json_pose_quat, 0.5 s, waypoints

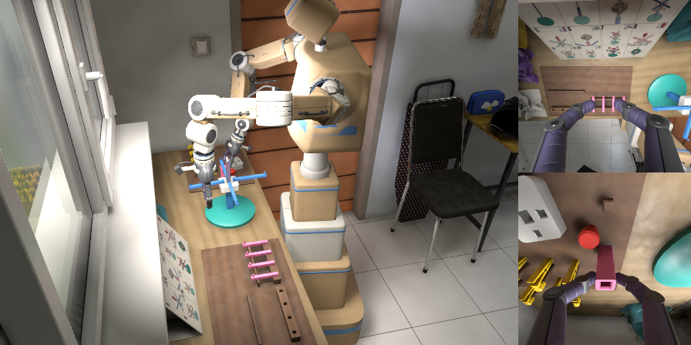R 383 -161 81, 41 9 -91, -20 98 0, 23, tips 0 -19 146, 0 21 146. L 407 418 350, 1 0 -100, 21 -98 0, 27, tips 0 22 146, 0 -22 147. Base. Camera 292 1483 1177, -3 -82 -57, -100 4 -1
{"right": {"position": [0.383, -0.161, 0.081], "rotation": [0.216, -0.100, 0.971, 0.024], "gripper": 0.023, "thumb": [0.000, -0.019, 0.146], "index": [0.000, 0.021, 0.146]}, "left": {"position": [0.407, 0.418, 0.350], "rotation": [0.001, 0.995, 0.104, 0.003], "gripper": 0.027, "thumb": [0.000, 0.022, 0.146], "index": [0.000, -0.022, 0.147]}, "base": [0.000, 0.000, 0.000]}

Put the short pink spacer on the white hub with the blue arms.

{"right": {"position": [0.379, -0.158, 0.125], "rotation": [0.215, -0.127, 0.968, 0.030], "gripper": 0.008, "thumb": [0.000, -0.006, 0.141], "index": [0.000, 0.002, 0.139]}, "left": {"gripper": 0.028}}
